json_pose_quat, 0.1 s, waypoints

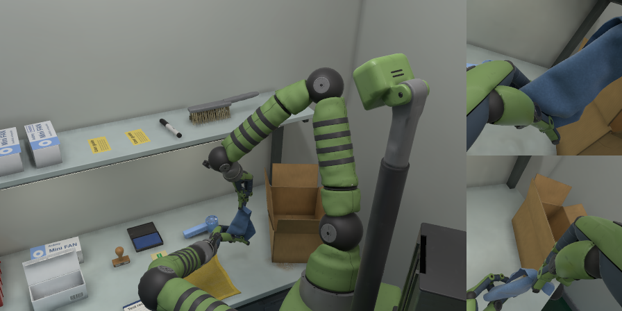R 406 -403 286, -8 7 -99, -35 -94 -4, 0, tips 16 35 146, 15 49 145, 6 36 68. L 399 -412 122, -70 -57 -43, -60 80 -6, 9, tips 17 -25 147, 15 -62 144, 6 -34 82. Camera 14 813 1283, 28 -80 -53, -94 -34 1
{"right": {"position": [0.406, -0.403, 0.286], "rotation": [0.026, -0.983, 0.176, 0.044], "gripper": 0.000, "thumb": [0.016, 0.035, 0.146], "index": [0.015, 0.049, 0.145], "middle": [0.006, 0.036, 0.068]}, "left": {"position": [0.399, -0.412, 0.122], "rotation": [0.496, 0.253, -0.808, 0.195], "gripper": 0.009, "thumb": [0.017, -0.025, 0.147], "index": [0.015, -0.062, 0.144], "middle": [0.006, -0.034, 0.082]}}

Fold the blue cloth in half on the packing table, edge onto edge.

{"right": {"rotation": [0.026, -0.982, 0.181, 0.044], "thumb": [0.015, 0.046, 0.145], "index": [0.016, 0.038, 0.140], "middle": [0.007, 0.036, 0.066]}, "left": {"position": [0.398, -0.413, 0.122], "rotation": [0.495, 0.256, -0.807, 0.197], "gripper": 0.007, "thumb": [0.016, -0.019, 0.145], "middle": [0.007, -0.033, 0.081]}}
